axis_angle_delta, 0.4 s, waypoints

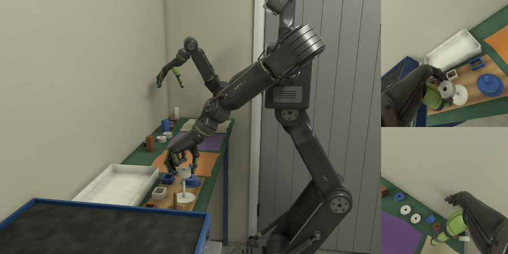R 552 -173 257, 0 0 -100, 100 0 0, 96, tips 15 -12 123, 21 106 124, 4 106 125, -13 107 122, -28 104 102. L 353 496 102, 0 0 -100, -99 -16 0, 41, tips 15 -17 124, 24 -72 125, 6 -73 126, -10 -43 56, -22 -42 51. Base. Camera 135 1478 532, 18 -94 -28, -98 -18 -2

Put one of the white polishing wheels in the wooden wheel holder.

right position: 0.0 0.0 0.0
left position: 0.1 0.0 -1.1; gripper: 2.6; thumb: 0.1 -1.2 -0.2; index: -0.1 0.7 -0.1; middle: 0.0 0.6 -0.3; ring: 0.0 0.0 0.0; little: 0.0 0.0 0.0
base: 0.0 0.0 0.0
